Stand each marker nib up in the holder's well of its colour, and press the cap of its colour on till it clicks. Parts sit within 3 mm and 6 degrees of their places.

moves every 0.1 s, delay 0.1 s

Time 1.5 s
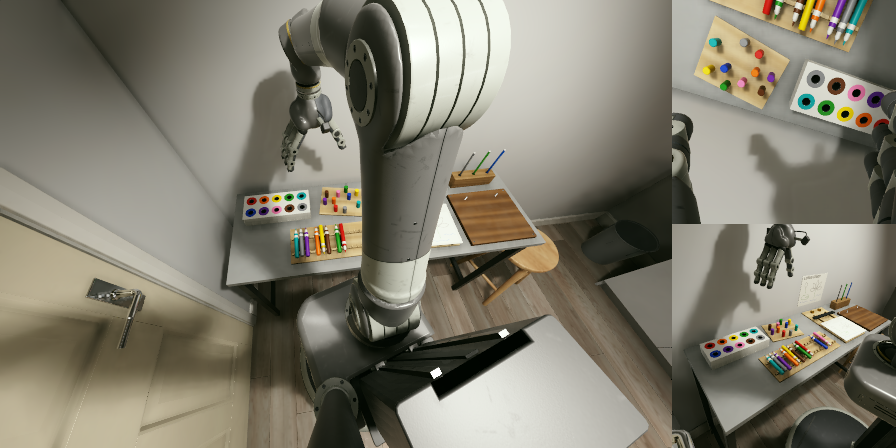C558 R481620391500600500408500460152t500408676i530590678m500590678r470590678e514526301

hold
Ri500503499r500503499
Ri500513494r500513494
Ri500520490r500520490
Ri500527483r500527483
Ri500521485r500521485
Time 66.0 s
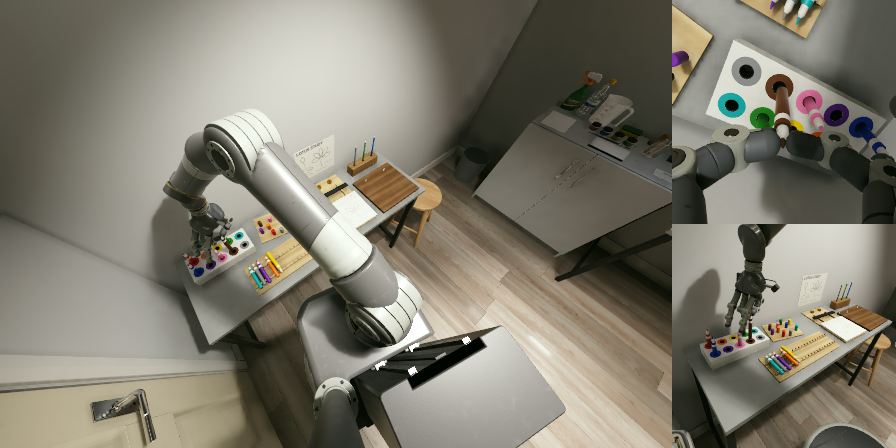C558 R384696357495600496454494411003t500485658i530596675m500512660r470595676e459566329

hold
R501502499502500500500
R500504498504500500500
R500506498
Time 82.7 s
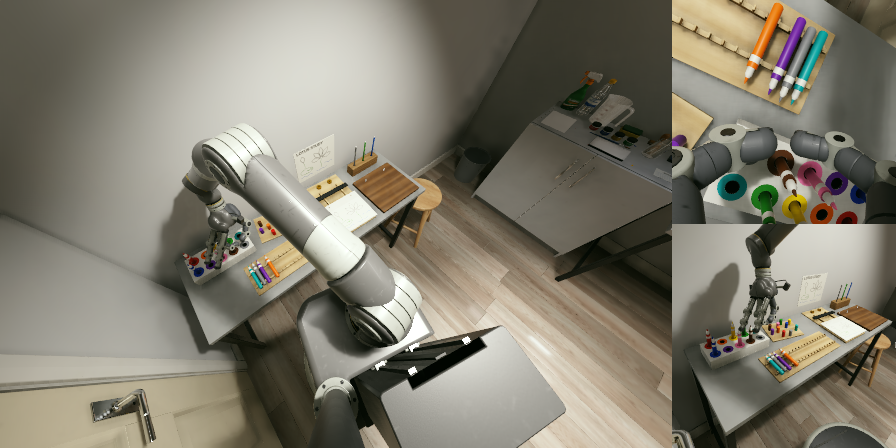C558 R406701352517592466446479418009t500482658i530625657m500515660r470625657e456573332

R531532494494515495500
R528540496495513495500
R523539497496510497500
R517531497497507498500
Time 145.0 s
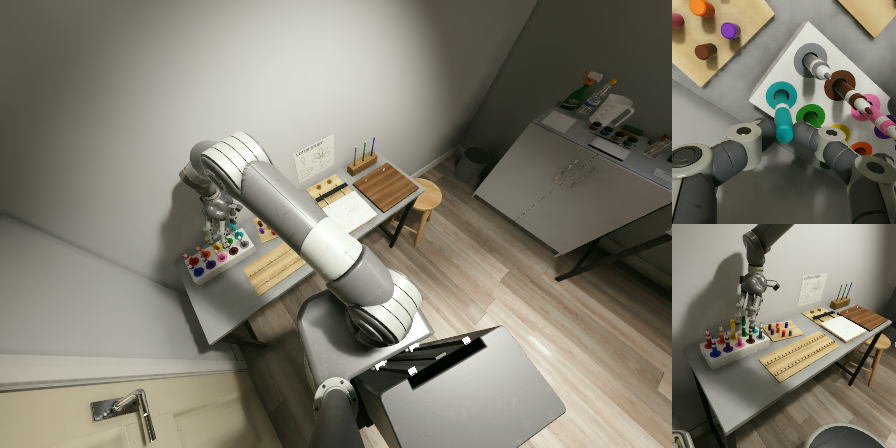C558 R386704377498600496471495404010t500482675i530594676m500516677r470595676e451579331

hold
hold
R501504500t500510496m500483493
R501501500t500500501m500499500
R500500500t500498500m500501500
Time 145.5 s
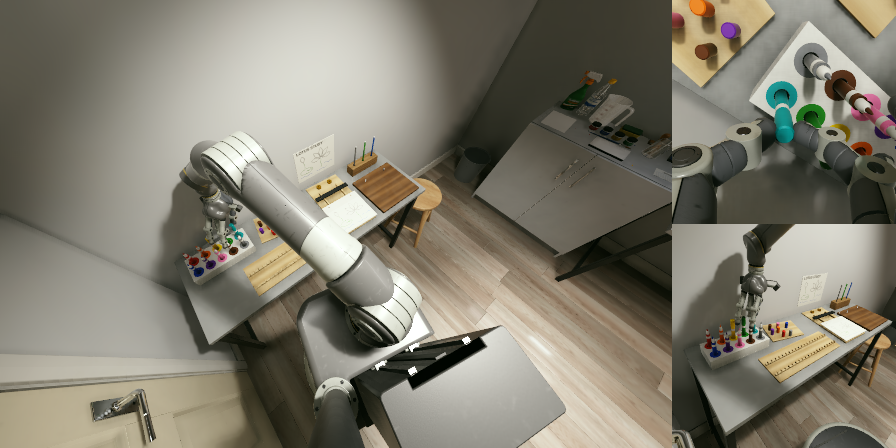C558 R386704377498600496471495404012t500482675i530594676m500517677r470595676e451578330

R500498500t500497500m500502500
R500490499t500496500m500502500
R502482501i500502499m500502500r500502499
R512481510501502499500i500506498m500502500r500505498
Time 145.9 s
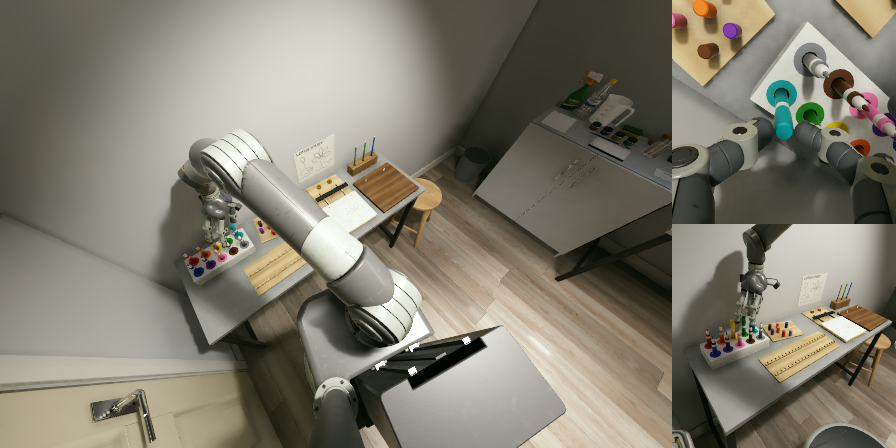C558 R386700377498600496471495404019t500478675i530595676m500520677r470595676e453575330

R524485521502504497500t500498500i500517491m500503500r500517491
R532490529502504497500t500498500i500520488r500520488
R536494532502505497500t500498500i500518488r500519488
R538498532501507498500i500512491r500513491e511496510
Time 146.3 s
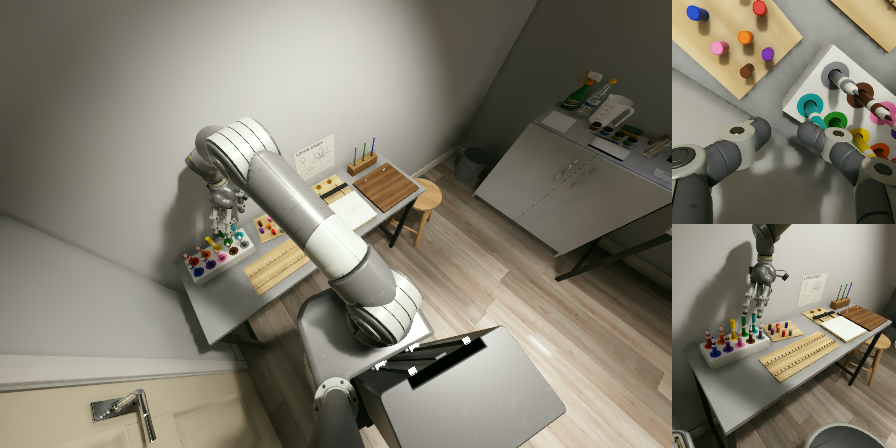C558 R399695388502600499465499407023t500476675i530615664m500522678r470615664e458571332

R536504532500508499500i500509493r500508493
R530519527499508501500t500499501r500504496
R524535521497508502500r500503497
R516542514496507503500i500502499
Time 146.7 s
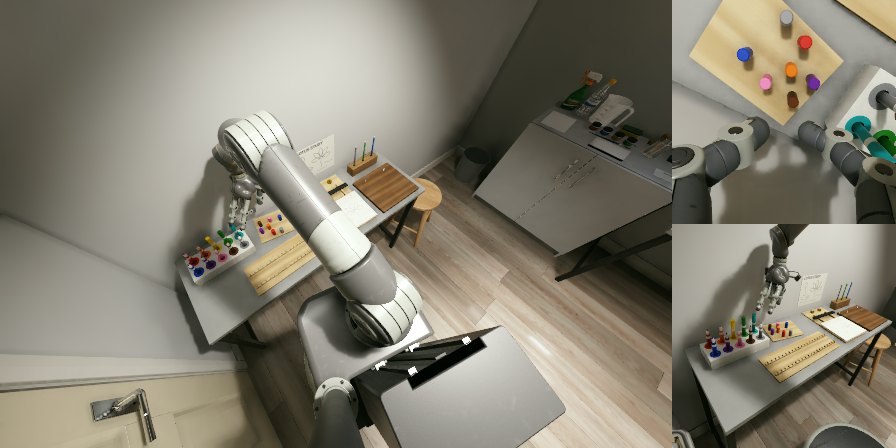C558 R413703400501600496453497412025t500475676i530623658m500523678r470620661e462576341

R510540509497506504500m500501501
R507530505498504504500r500505496
R503519503498503503500
R501511501i500502498
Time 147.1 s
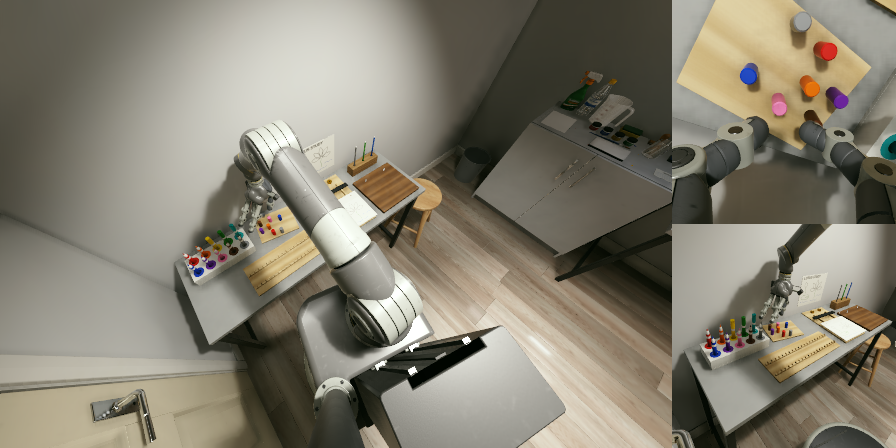C558 R416717403495600492447490416026t500474676i530623659m500524678r470624658e465585348

R501507501500501501500i500502498r500501499
hold
hold
Ri500503497
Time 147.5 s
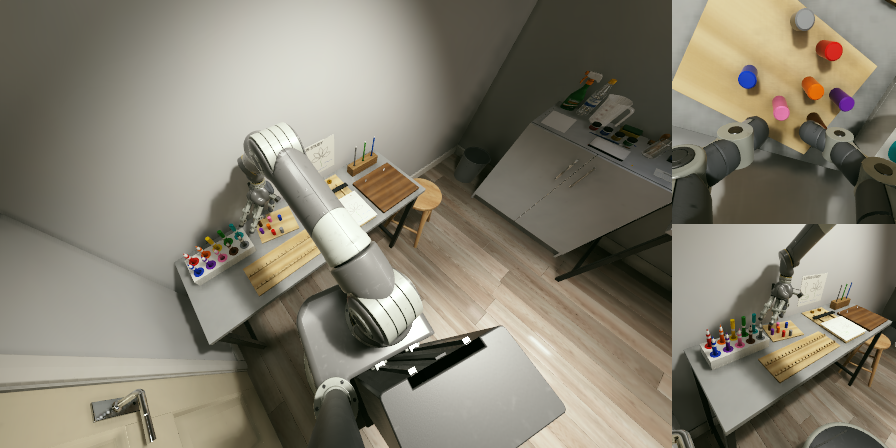C558 R416719403494599492447490416026t500474676i530623659m500524678r470625657e466586349

R500500499
R500501499
R500506499
R499513499
R499517499
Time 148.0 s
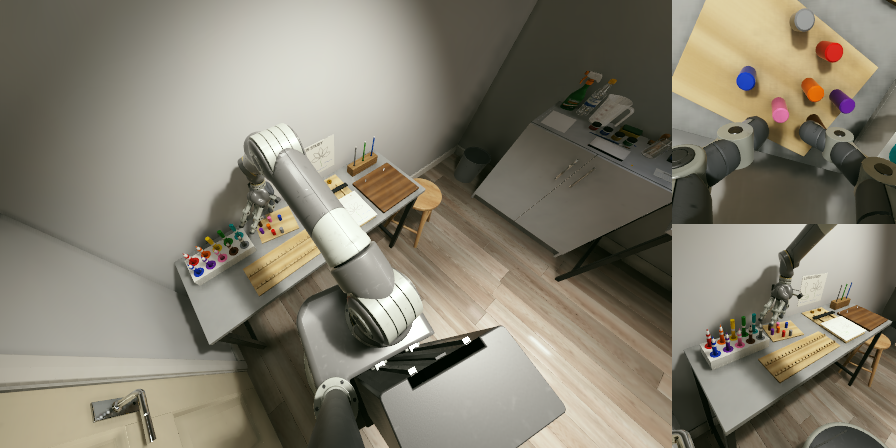C558 R416722403495599491447490416026t500474676i530623659m500524678r470625657e465588349

R499516500500499500500
R500514500
R500510500t500505500i500502498m500495500
R500506500t500506500m500494500
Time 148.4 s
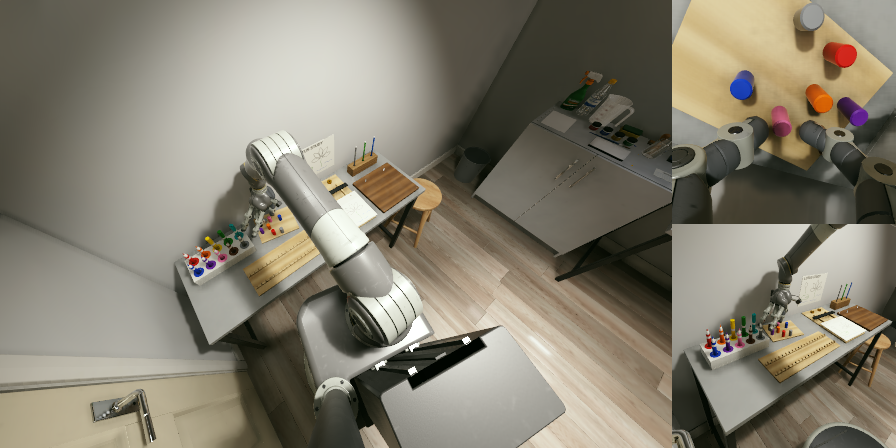C558 R416728402495599491447490416024t500475676i530622659m500523679r470625657e464593351

R500502500t500506500m500494500
R500501500t500506500m500494500
R500501500t500506500m500494500
Rt500504498i500502498m500493497r500499501
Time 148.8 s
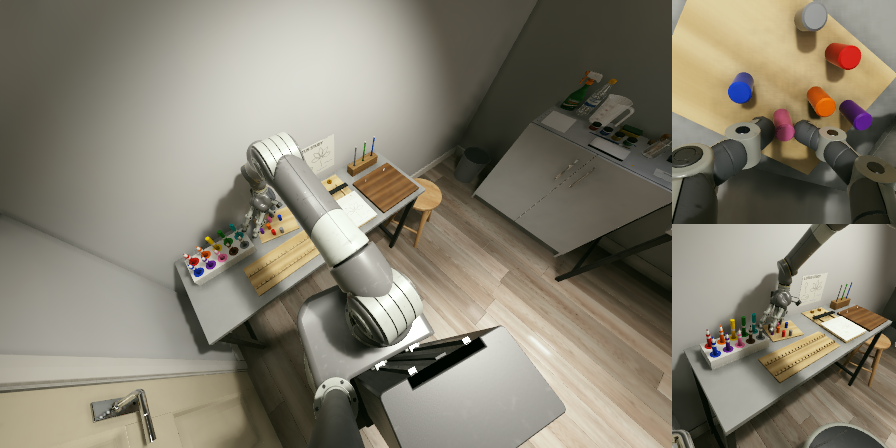C558 R416729403495599491447490416013t500481677i530621660m500518679r470625657e464593351

R500498500t500508496i500499501m500486494r500495504
R500489500t500511495i500495504m500481491r500493506e499492496
R500478500t500511495i500492506m500482492r500493506e499484493
R498465496t500512495i500492506m500481492r500492506
R495455493i500492506r500492506
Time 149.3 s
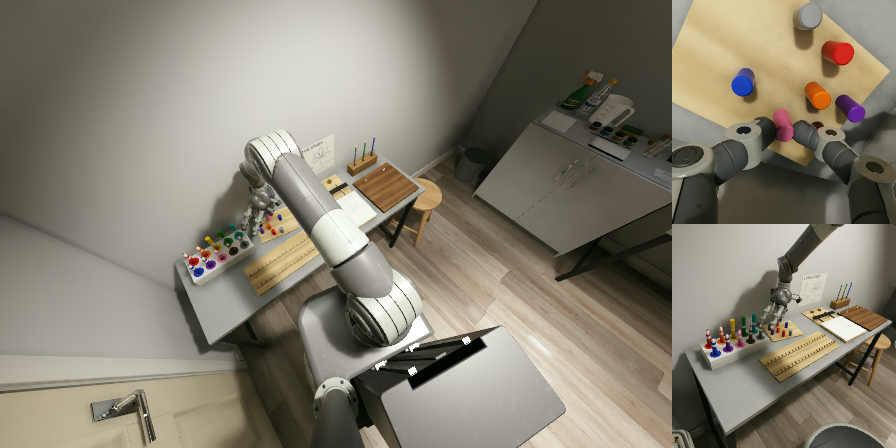C558 R416722402495599491447490416011t500482676i530615665m500516678r470618663e465586348

R491451488499499500500i500492505r500492506
R488451484499498500500i500495504r500492505
R485453481500498499500
R482457477500498499500i500497502r500496502
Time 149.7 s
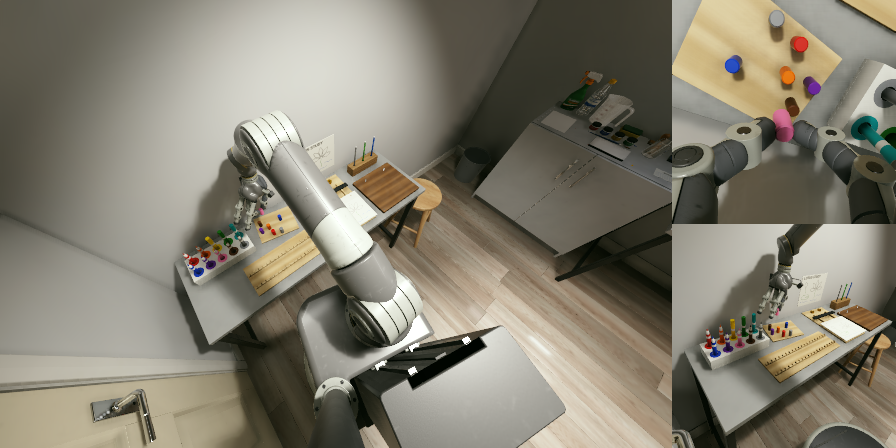C558 R411700397494599491449490415011t500482676i530607671m500516678r470607671e466571340

R478466471499497499500i500498501r500494503
R474477465499497499500
R469489461499497500500i500499500r500494503e486492477
R467497458500496500500i500498501r500495502
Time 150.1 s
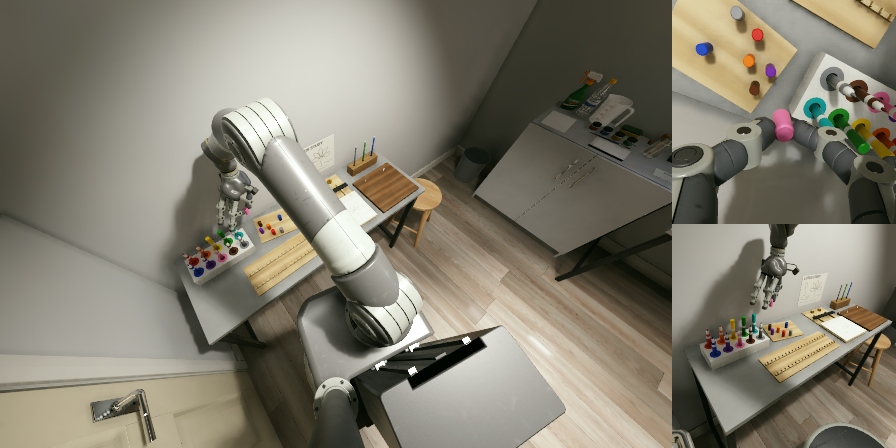C558 R401687383495599491453490413011t500482676i530605672m500516678r470601674e462564330

R468501458500496500500i500497502r500495502
R468501458500496500500i500496502r500496502
R469504459500496500500
R469508460499496500500i500499500
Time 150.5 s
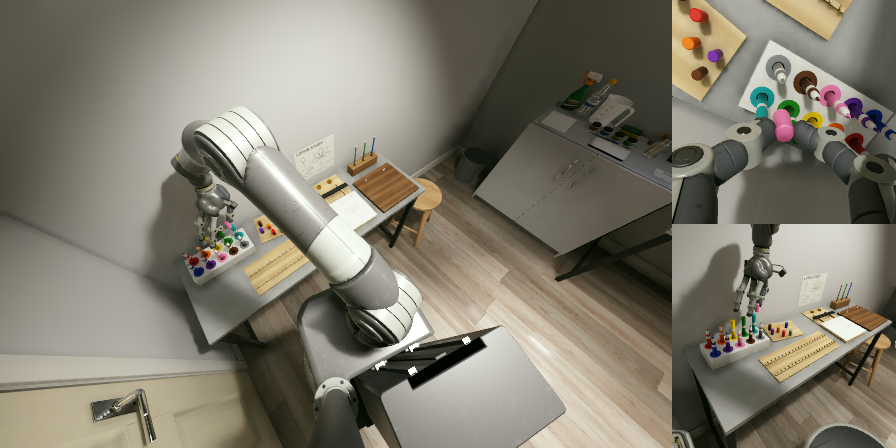C558 R386687364496599491458490410011t500482676i530601674m500516678r470596676e455564322

R474513465499497500500i500498500
R480516473500497500500
R487513483i500496502
R493508491
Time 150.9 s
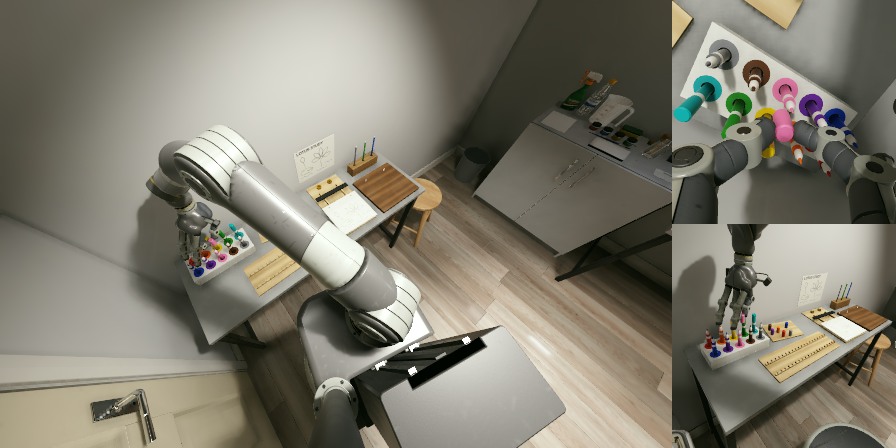C558 R376693350497599490462490408011t500482676i530598675m500516678r470595676e449569318

hold
R500500500
hold
hold
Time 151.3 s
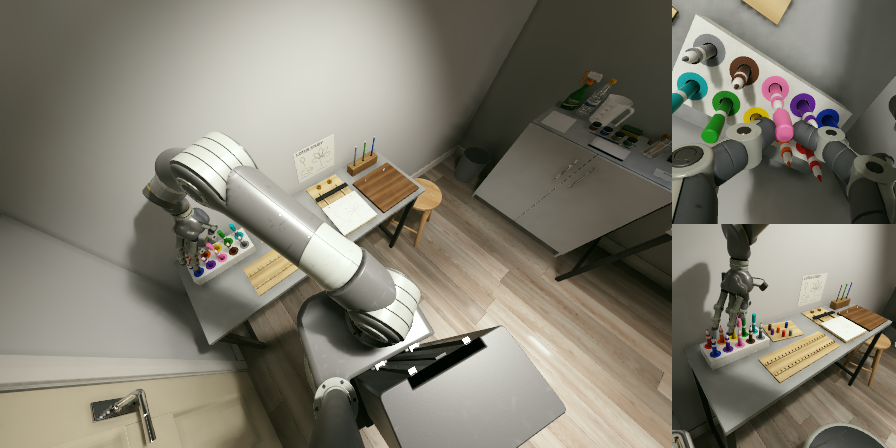C558 R374695349497599490462490408011t500482676i530596676m500516678r470595676e449570318

R500507501t500514494m500478490r500501499
R500514501499500501500t500521491i500501499m500468484r500502499
R500517501t500522490m500466482r500501499
R500515501t500522490i500499500
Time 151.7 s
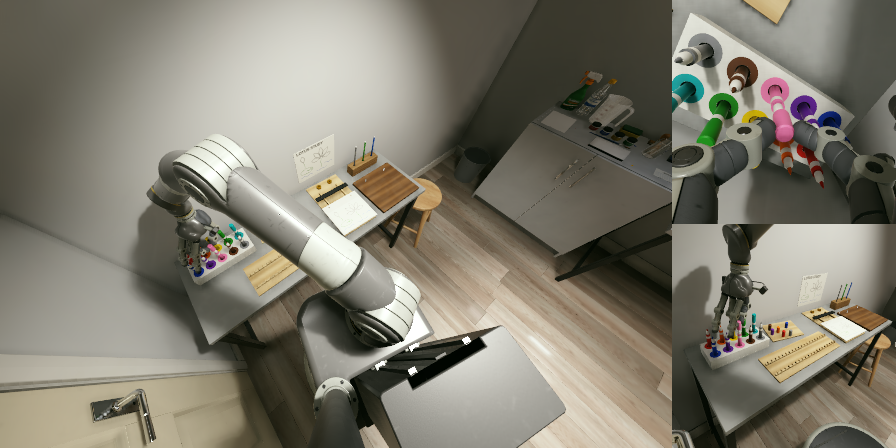C558 R374700349496599489462489408011t500482675i530596676m500516678r470596676e448572319

R500513499r500499500
R500511500
R500510500
R500509500
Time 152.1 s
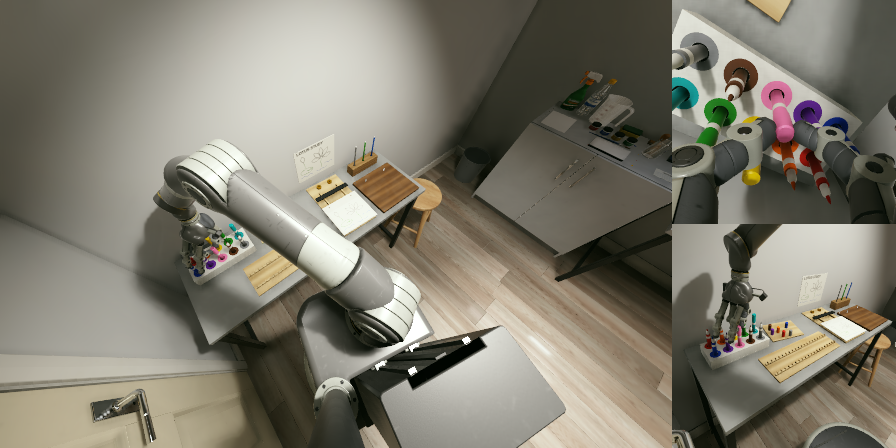C558 R374704349496599489463489408010t500483675i530595676m500516678r470595676e446575321

R501508499e496504497
R501508499
hold
hold
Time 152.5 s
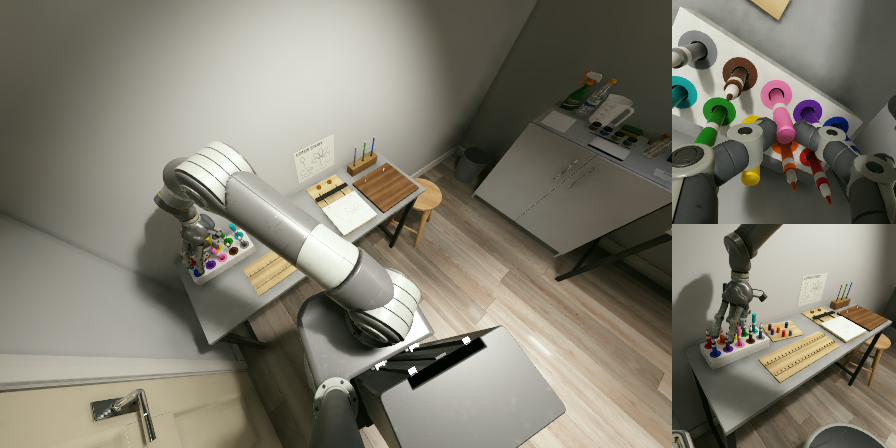C558 R373704349495599490463488408010t500483675i530595676m500517678r470595676e445575320

R501504500t500511496m500482493
R501501500t500499500m500499500
R501500500t500498500m500501500
R501497500t500497500m500502500
R501489500t500497500m500503500
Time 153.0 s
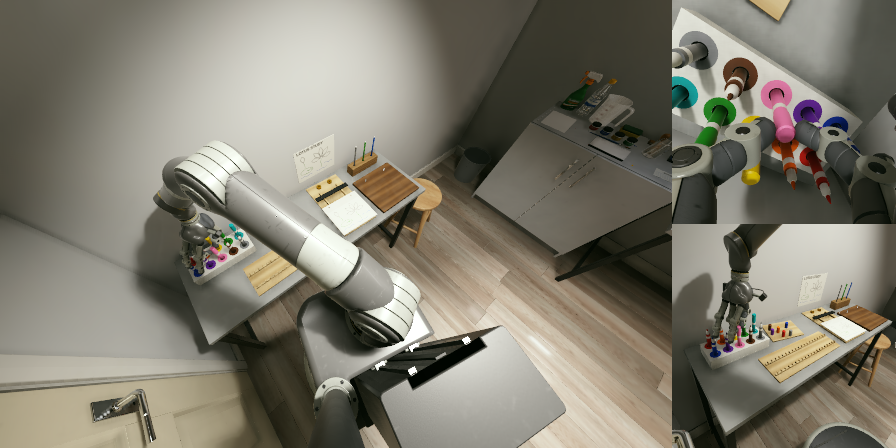C558 R374703349496599489463488408016t500480675i530595676m500519678r470595676e446575319

R502479502t500495500i500508496m500504500r500509496
R509472513500504500500i500517491r500516491
R517471525499508500500i500517491r500517490
R524475535499511501500i500516489r500516490
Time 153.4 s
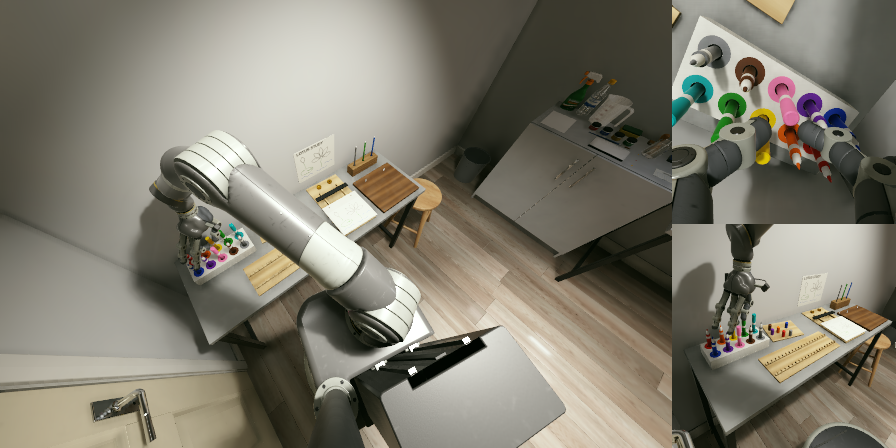C558 R378693355495599489457488410023t500476675i530609669m500523678r470608669e451568320

R527480540499512501500t500498501i500514490r500512492
R528486542498511501500i500511491r500510492
R528494543498510500500r500507494
R527509542499509500500
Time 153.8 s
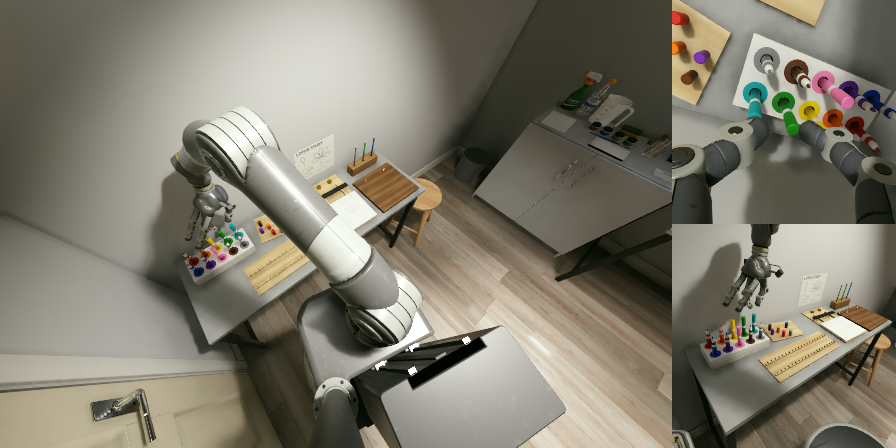C558 R390686373491599489443486419025t500474676i530623658m500523678r470622659e460564328

R525523538499507500500e505515520
R522533533500505501500i500501499
R519539528500504501500
R516543523500503500500
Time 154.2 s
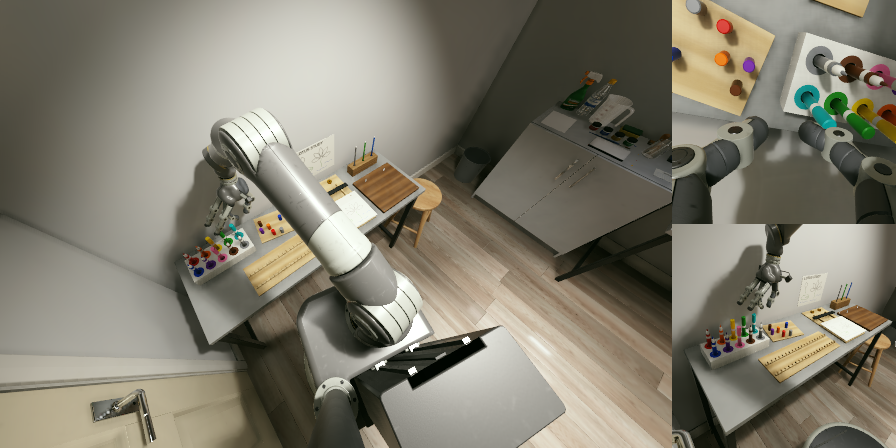C558 R400700388490599488436484425026t500474676i530624657m500523678r470624657e462573338

R513543520500502500500
R510536515
R507526510
R504515506
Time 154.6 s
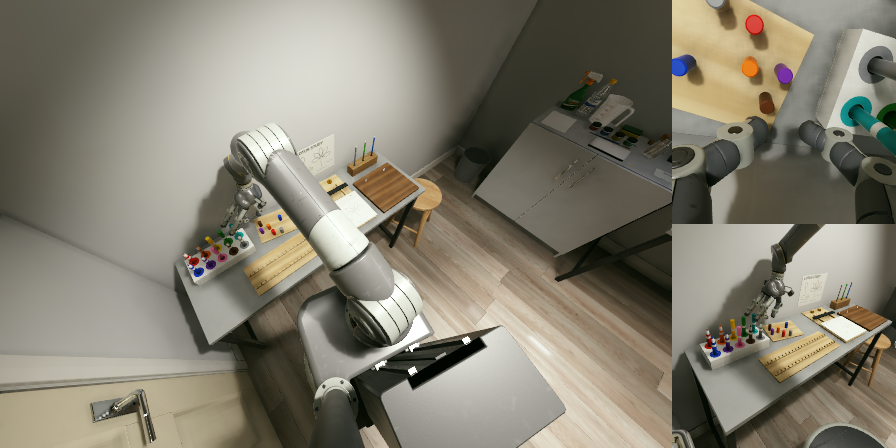C558 R405716395490599488434484426026t500474676i530625657m500523678r470624657e462585345

R502508502501501500500
R501505502
R501504501
R501502501
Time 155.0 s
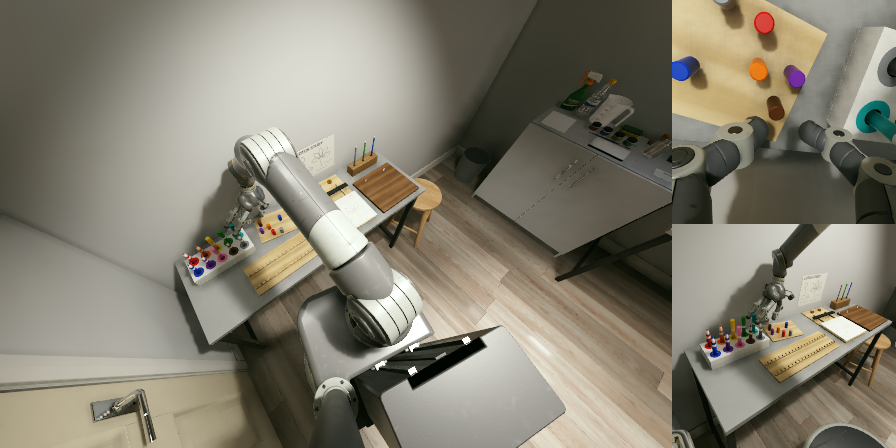C558 R405719396490599488434485427026t500474676i530625657m500523678r470624657e462587346

hold
hold
R500506500
R500513500
R500517500
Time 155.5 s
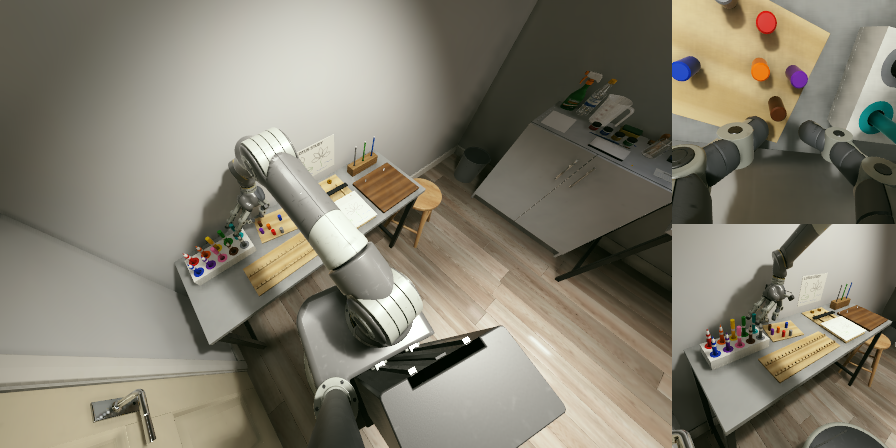C558 R405721396490599489434485427026t500474676i530625657m500523678r470624657e461589347

R500516500
R500513501
R500510500t500505500m500495500
R500506500t500506500m500494500
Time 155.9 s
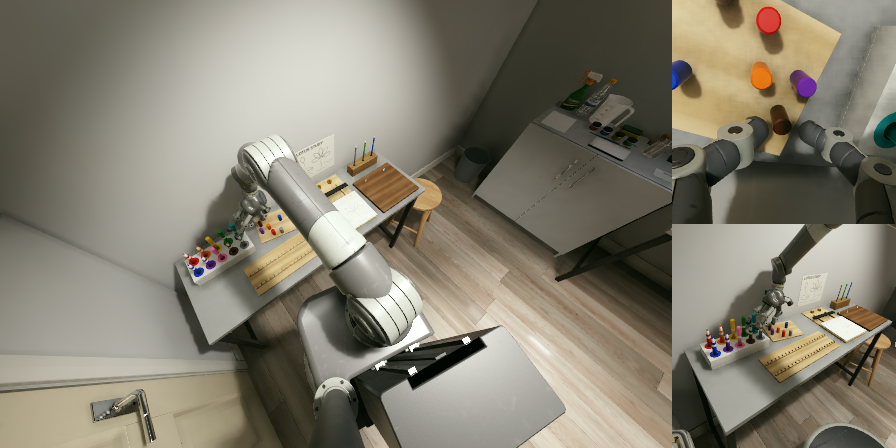C558 R405727396490599488434485427025t500474676i530625657m500523678r470624657e461594348

R500503500t500506500m500494500
Rt500506500m500494500
R500501500t500502499m500498499
Rt500505498i500498502m500492497r500498502
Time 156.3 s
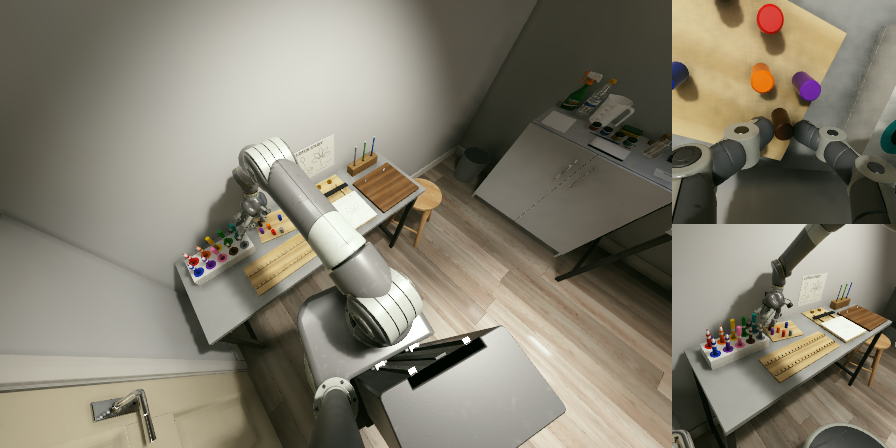C558 R405728396490599489434485427014t500480677i530625657m500518679r470624657e460594348

R500499499t500509496i500493506m500485494r500493506
R500490500t500511495i500493506m500481492
R500479500i500492506m500482492r500492506e502484495
R500466499t500512496i500492506r500492506e502475491
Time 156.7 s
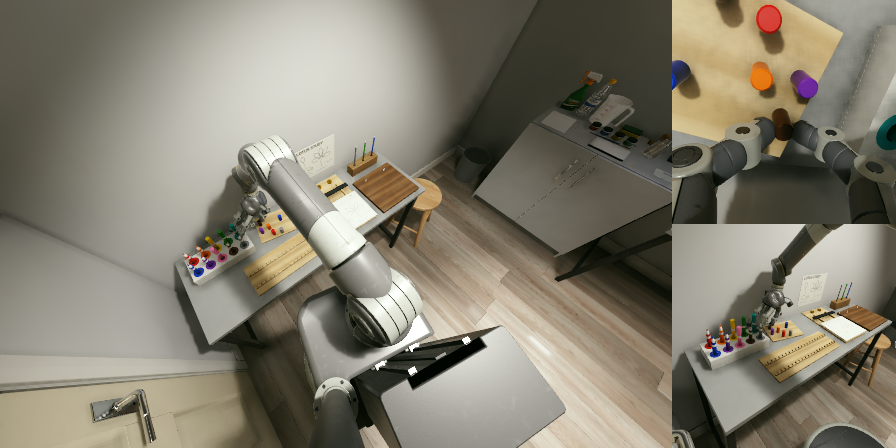C558 R405724396489599489434485427012t500481675i530617663m500516678r470617663e461591347

R499457498500499500500i500492506r500492506e504470489
R498451497i500492505m500483493r500492505e506468488
R497451494499498500500i500492505r500492505e506469487
R493457486499496500500i500492505r500492505
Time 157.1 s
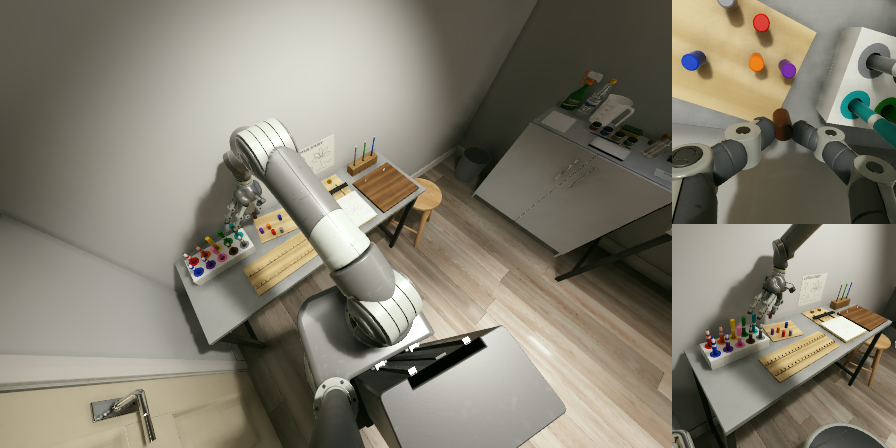C558 R404704395489599489435484426012t500481676i530607670m500516678r470607670e463577342

R488466477500494499500i500492505r500492505
R482481467500492499500i500492504r500493504
R478495459499490500500
R477501456499489500500
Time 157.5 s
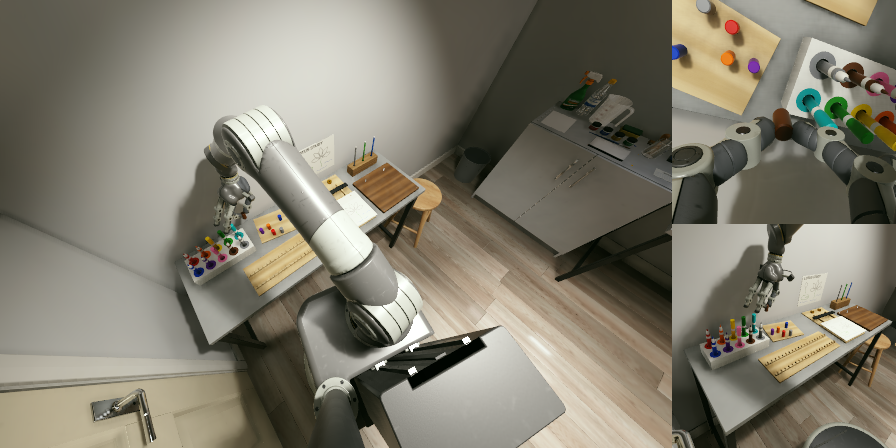C558 R397694381491599487445484418012t500481676i530598675m500516678r470599675e462569334

R476500455500488499500i500497501
R477499457500489500500
R479500461500490500500
R485500471499493500500
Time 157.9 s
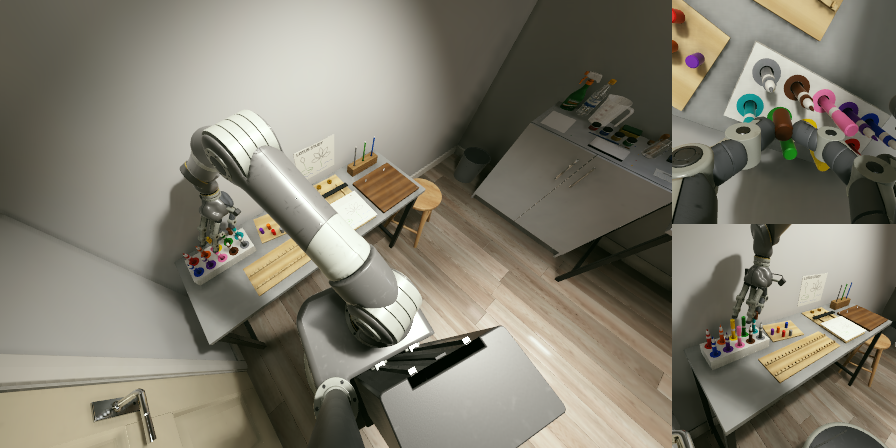C558 R387695362493599486459485410012t500481676i530595676m500516678r470598675e457567327

R491500481499496500500
R496500491500498500500
R499500498500499500500
hold
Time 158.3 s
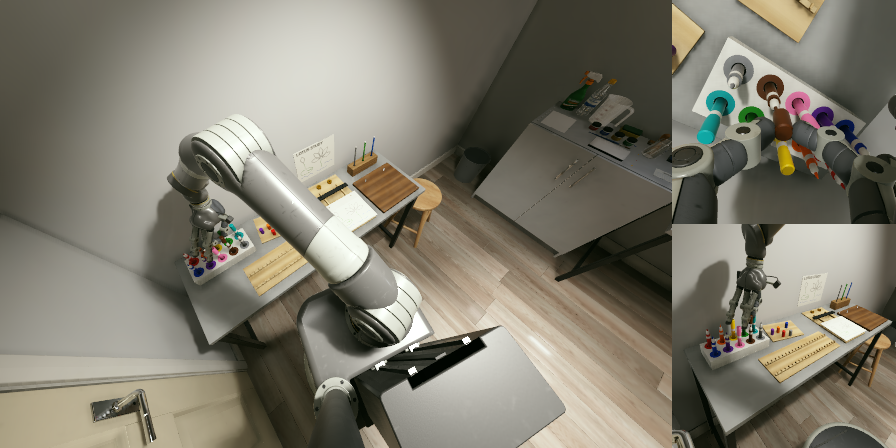C558 R384695357494599486463484408012t500481676i530595676m500516678r470598675e455567325

hold
R500503500502500499500t500514494i500501500m500479491
R500506500505500498500t500521490m500469484
R500510500504500498500t500523489m500468483
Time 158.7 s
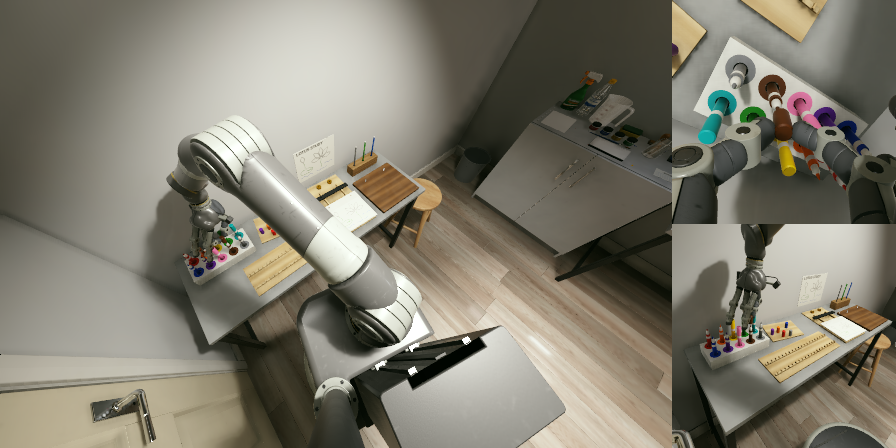C558 R384696357496599489463488408011t500481676i530596676m500516678r470598675e454567323

R500513500502500499500i500499500m500467483r500499500e492507495
R500514501
R500514500501500500500
R501512500r500497501
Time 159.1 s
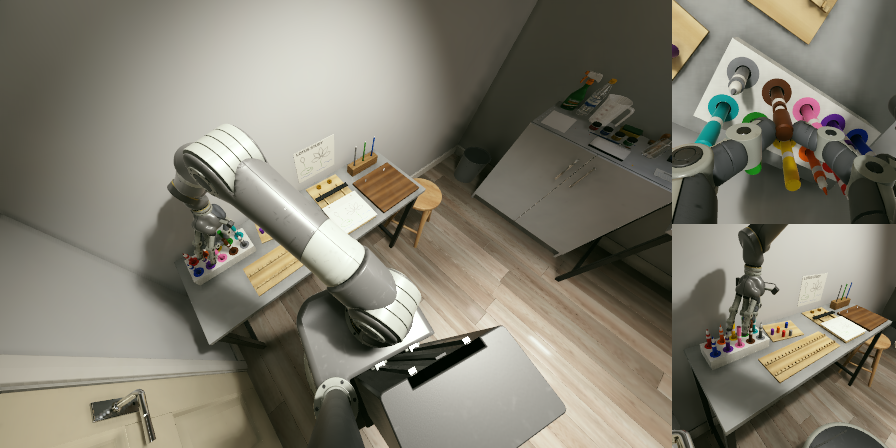C558 R384702357497600491463490408011t500482675i530595676m500516677r470597675e451570323

R501510500
R500508500
R500509500
hold
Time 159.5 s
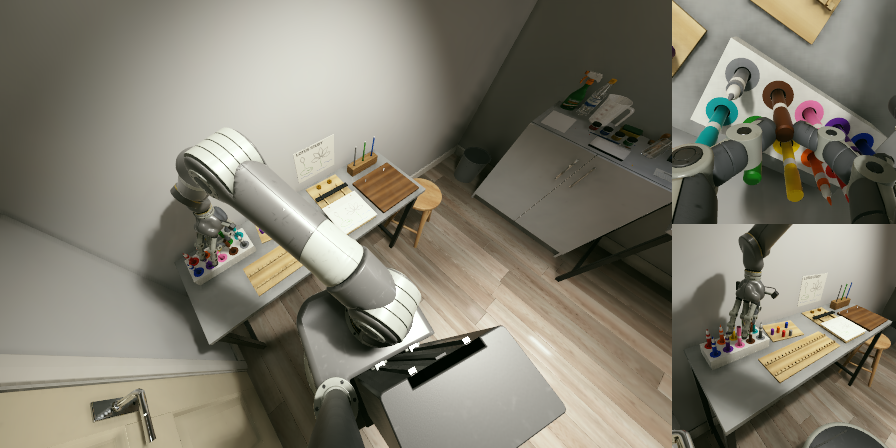C558 R384704358496600491463491408010t500483675i530595676m500516677r470595676e450572324

hold
R502505500t500516494m500474489
R502502500t500505498m500491497
R501500500t500499500m500501500
R501498500t500498500m500502500
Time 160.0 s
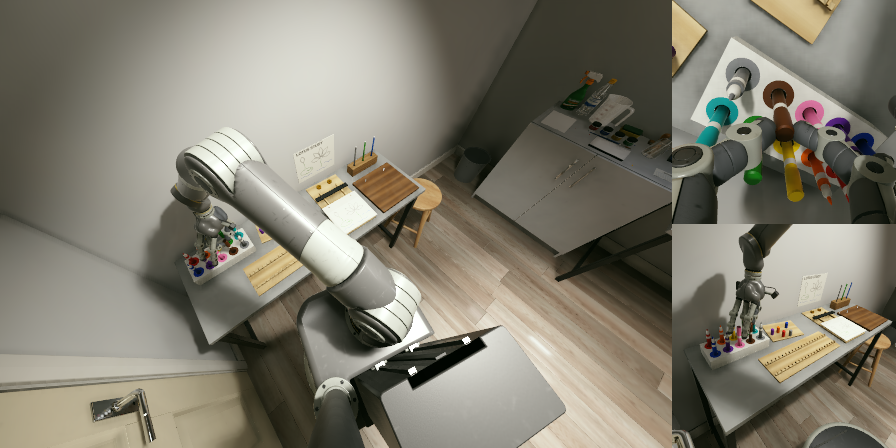C558 R384704357496600491463490408012t500482675i530595676m500517678r470595676e451571323

R501489500t500497500m500502500
R503480502t500496500m500503500
R517480512500498500500t500495500i500514493m500504500r500515492
R532487522501496499500i500517491r500517491
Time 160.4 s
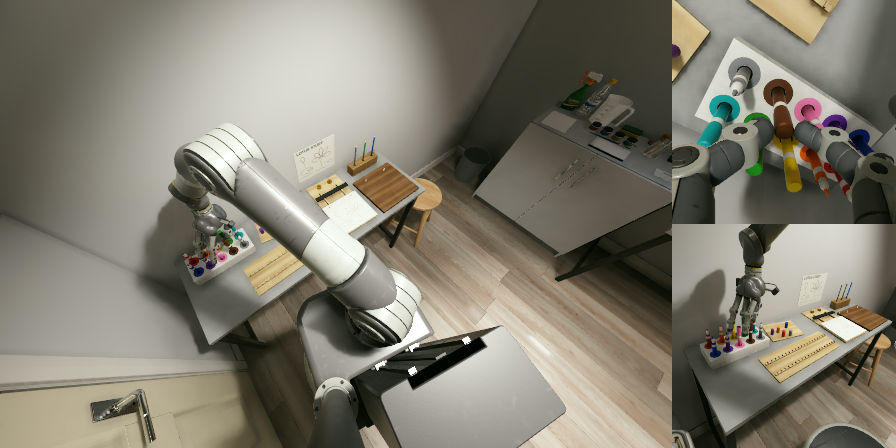C558 R386698358496600491463491407019t500478675i530596676m500520678r470595676e455566323

R541492529501495500500i500516490r500517490
R543495530501494500500i500516489r500516489e521487512
R544497530501494499500i500512491r500513490
R543501529501495499500i500509493
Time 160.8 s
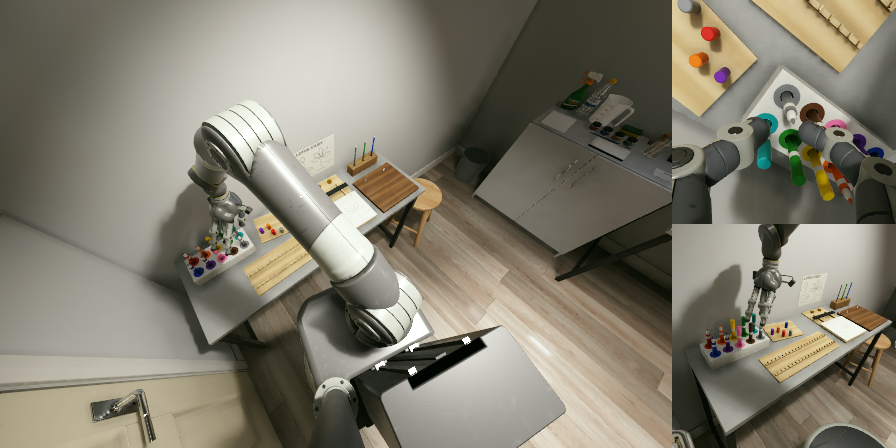C558 R404695371497600493471492405025t500475675i530618662m500523678r470618663e464561329

R538516526501496499500r500504497
R531531522501496500500i500503497r500505496
R522541516501497500500r500503497
R516542511501498500500i500501499
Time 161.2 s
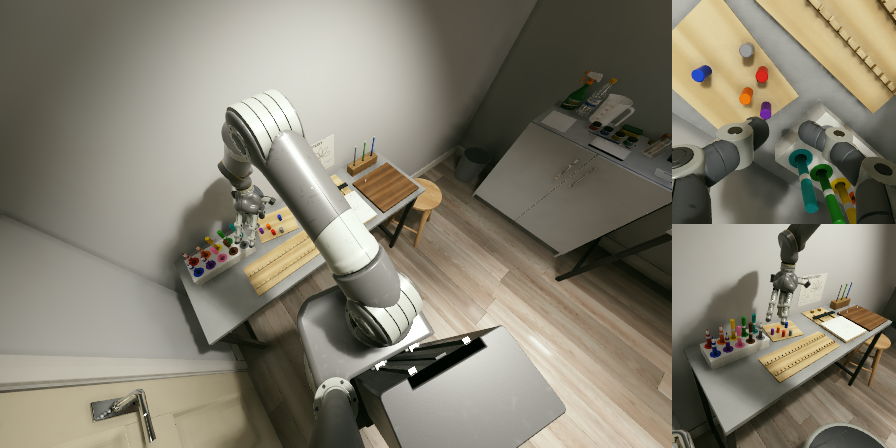C558 R419704381498600494477494403025t500475675i530624658m500523678r470625657e469565338

R510534506r500501499
R505523503r500504497
R502514501
R501507501r500502498
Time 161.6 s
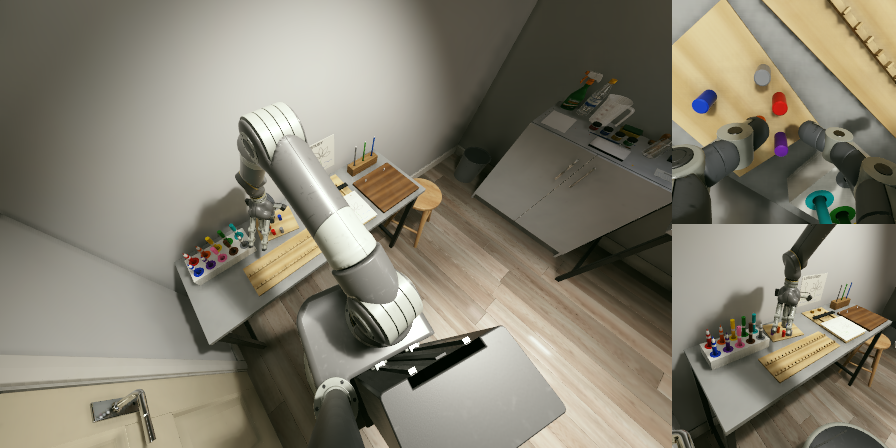C558 R423718384498600494479494402025t500475675i530625657m500523678r470624658e468572343

R501503501
hold
hold
hold
